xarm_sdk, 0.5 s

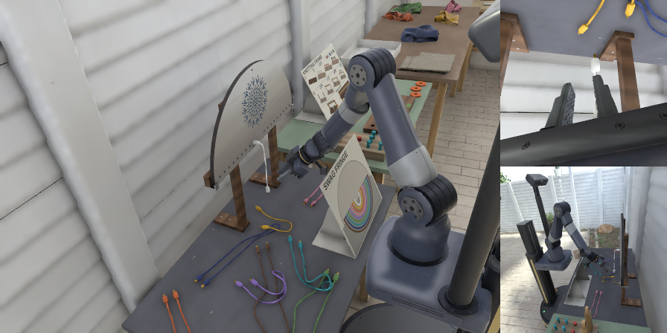R 556 -140 190, 69 14 -71, -40 90 -20, 27. Base. Camera 28 868 1040, 45 -69 -57, -87 -48 -10
arm.set_servo_cartesian([555.7, -140.0, 190.4, -164.1, 42.6, -145.3])
arm.set_gripper_position(207)
base.move(0.0, 0.0, 0.0)

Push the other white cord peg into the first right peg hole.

arm.set_servo_cartesian([568.1, -132.2, 174.2, -172.1, 47.0, -144.9])
base.move(0.2, 0.0, 0.0)
